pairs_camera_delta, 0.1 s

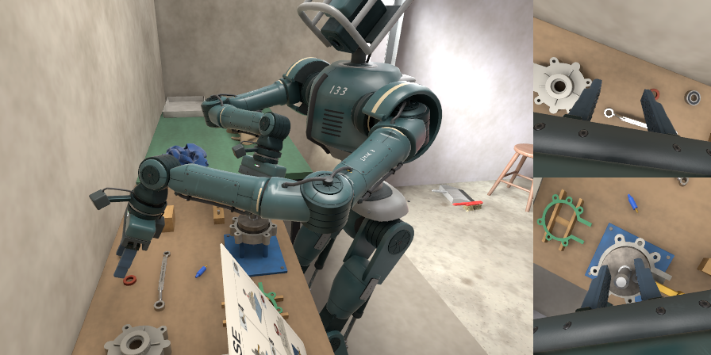R -37 74 860, -27 95 15, -75 -30 59, 34. L -289 166 685, -46 85 27, -30 -44 85, 56. Base. Camera 598, 2 -90 -44

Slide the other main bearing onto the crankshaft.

R: position x=+0 y=+0 z=+0 | L: position x=-20 y=-4 z=+50 rotation rx=-0.4 ry=+3.1 rz=+3.8 | base forward=+0 left=+0 turn_left=+0.0
